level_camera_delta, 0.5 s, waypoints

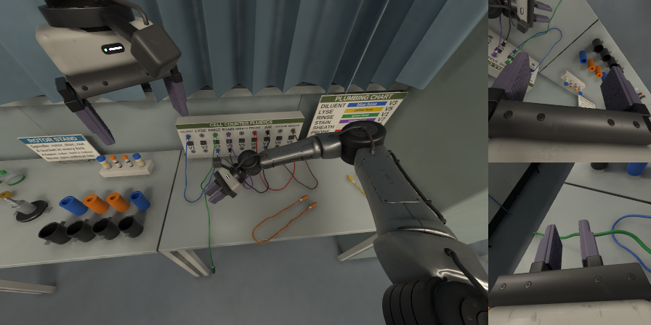R -110 486 289, -76 42 -49, -56 -4 83, 25. L -143 128 207, 0 100 0, -76 0 -65, 94. Base. Camera 606, 0 74 67, 100 0 0

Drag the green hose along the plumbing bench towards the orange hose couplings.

R498563426506433489500 L500500500 B500500500
